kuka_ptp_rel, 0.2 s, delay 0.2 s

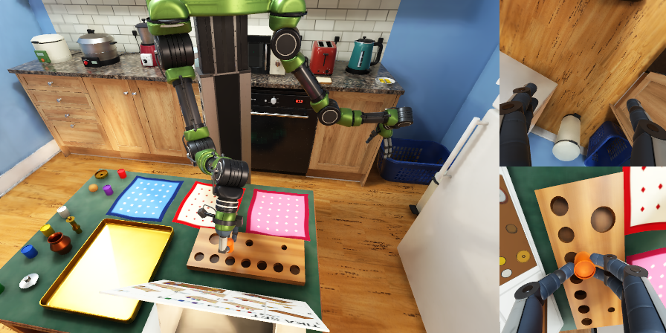R joints -8 24 96 -24 -87 -146, 638 -189 885, -1 0 -100, -85 53 1, 20, tips 0 -18 144, 12 19 146, -12 19 147. L joints 65 31 64 -38 -110 -74, 254 740 772, 0 0 -100, -100 0 0, 126, tips 0 75 145, 12 -74 147, -12 -74 147. Torso joints 561. Base. Camera 1066 -264 1534, -74 25 -63, 32 95 0

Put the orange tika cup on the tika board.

R: PTP_REL {A1 -1.41, A2 2.75, A3 -5.17, A4 -0.23, A5 2.17, A6 1.75}
R: GRIP(5.4)
L: PTP_REL {A1 0.00, A2 -0.03, A3 0.08, A4 -0.01, A5 -0.03, A6 -0.03}
